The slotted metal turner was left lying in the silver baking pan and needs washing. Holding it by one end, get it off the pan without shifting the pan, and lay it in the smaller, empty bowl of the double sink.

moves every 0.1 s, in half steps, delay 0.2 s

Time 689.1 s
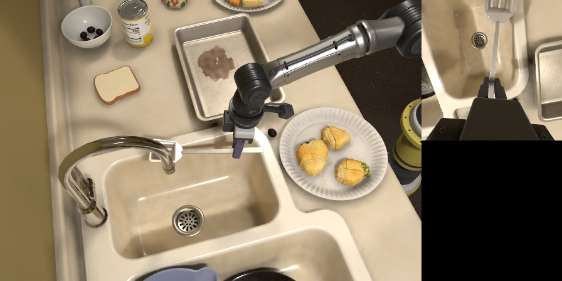C559 R511703359490600500499500600012e587629378

R470596466499488502500
R475602482
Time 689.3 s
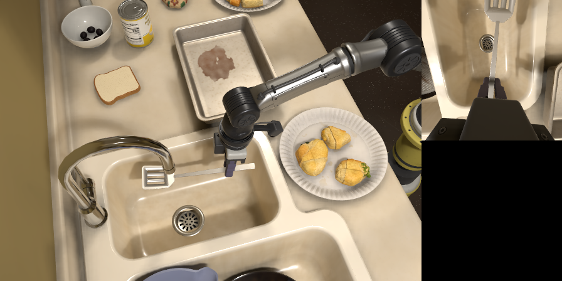C559 R507710351491600500488499599012e581636374

R479606492
R482606496
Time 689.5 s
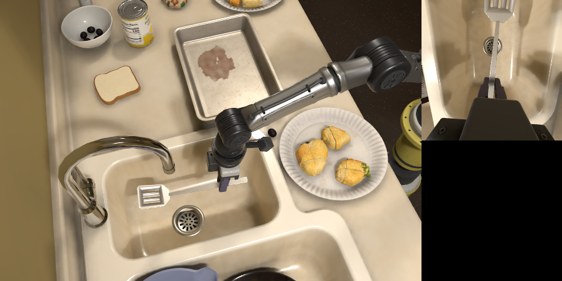C559 R503721347490600499483499599012e577643371

R486606498
R488602497
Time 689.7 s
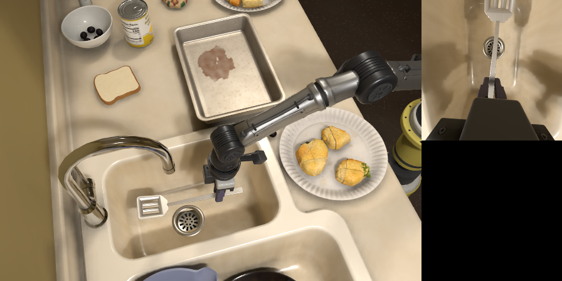C559 R501733346490600499483499599012e573650370

R492590498
R496576500
